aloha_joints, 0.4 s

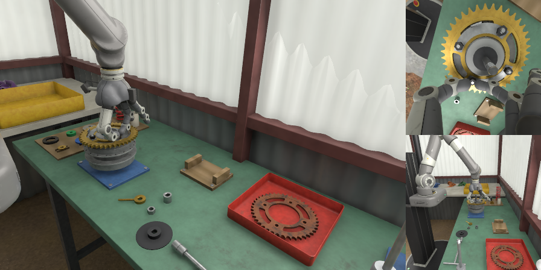R joints -58 20 -45 130 12 44 -46, 441 116 881, 0 0 -100, 86 52 0, 7, tips 0 -17 158, 30 119 162, 0 13 160, -30 120 161. Torso joints 705. Base. Camera 140 -581 1243, 61 66 -44, 75 -66 5
[-1.008, 0.351, -0.785, 2.264, 0.201, 0.769, -0.810, 0.04, 0.000, -0.017, 0.158, 0.030, 0.119, 0.162, 0.000, 0.013, 0.160, -0.030, 0.120, 0.161, 0.705, 0.000, 0.000, 0.000]

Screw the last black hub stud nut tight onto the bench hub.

[-1.204, 0.451, -1.026, 2.263, 0.371, 0.844, -0.120, 0.00, 0.000, -0.011, 0.155, 0.030, 0.110, 0.168, 0.000, 0.005, 0.156, -0.030, 0.113, 0.167, 0.704, 0.000, 0.000, 0.000]
